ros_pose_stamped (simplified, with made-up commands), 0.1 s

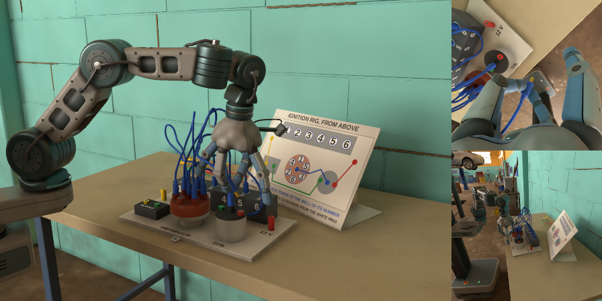R 518 -342 188, -2 14 -99, -99 -14 0, 9, tips 0 -14 155, 98 0 155, 0 14 157, -98 0 156. Base. Camera -137 -1014 529, 66 70 -27, 72 -69 -2
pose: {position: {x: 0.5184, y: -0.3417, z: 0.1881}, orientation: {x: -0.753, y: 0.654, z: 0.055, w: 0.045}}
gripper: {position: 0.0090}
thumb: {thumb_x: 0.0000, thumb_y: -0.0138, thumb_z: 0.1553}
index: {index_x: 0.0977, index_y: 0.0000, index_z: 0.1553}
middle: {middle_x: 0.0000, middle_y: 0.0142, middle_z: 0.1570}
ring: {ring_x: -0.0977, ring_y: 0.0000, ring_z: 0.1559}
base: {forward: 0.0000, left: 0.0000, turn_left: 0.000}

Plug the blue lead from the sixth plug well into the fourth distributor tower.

pose: {position: {x: 0.5091, y: -0.3552, z: 0.1878}, orientation: {x: -0.745, y: 0.664, z: 0.054, w: 0.046}}
gripper: {position: 0.0000}
thumb: {thumb_x: 0.0000, thumb_y: 0.0028, thumb_z: 0.1455}
index: {index_x: 0.0982, index_y: 0.0000, index_z: 0.1551}
middle: {middle_x: 0.0000, middle_y: -0.0128, middle_z: 0.1393}
ring: {ring_x: -0.0973, ring_y: 0.0000, ring_z: 0.1561}
base: {forward: 0.0000, left: 0.0000, turn_left: 0.022}
